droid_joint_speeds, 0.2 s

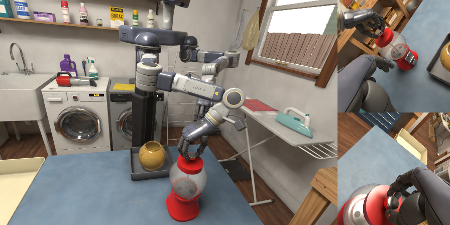R joints 43 87 -92 55 65 -115 140, 532 -444 1086, 0 0 -100, -68 -73 0, 21, tips 11 27 123, 24 62 125, 6 64 125, -10 40 62, -21 40 56. L joints -4 93 -97 83 79 -49 25, 430 -201 1110, 0 0 -100, -38 93 0, 96, tips 15 13 123, 24 -106 124, 6 -106 125, -10 -40 66, -21 -39 60. Torso joints 715. Base. Camera 715 -890 1468, -50 75 -43, 81 58 9

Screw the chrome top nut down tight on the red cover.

[-0.06, -0.02, 0.08, -0.21, 0.05, -0.09, 0.14, 0.94, 0.008, 0.031, -0.020, -0.005, -0.017, -0.005, -0.002, -0.018, -0.010, 0.000, 0.000, -0.009, 0.000, 0.000, 0.000, 0.00, 0.00, 0.00, 0.01, -0.01, 0.00, 0.01, 0.00, 0.000, 0.000, 0.000, 0.000, 0.000, 0.000, 0.000, 0.000, 0.000, 0.000, 0.000, 0.000, 0.000, 0.000, 0.000, 0.000, 0.000, 0.000, 0.00]
